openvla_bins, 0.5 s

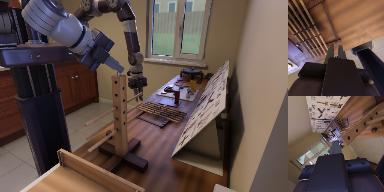R -80 -89 493, 54 34 77, -59 80 6, 0. L -30 15 892, 6 93 36, -93 18 -33, 16. Base. Camera 469, 2 -93 -37

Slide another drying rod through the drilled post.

128 128 128 128 128 128 1 130 150 185 128 59 112 43 128 128 128
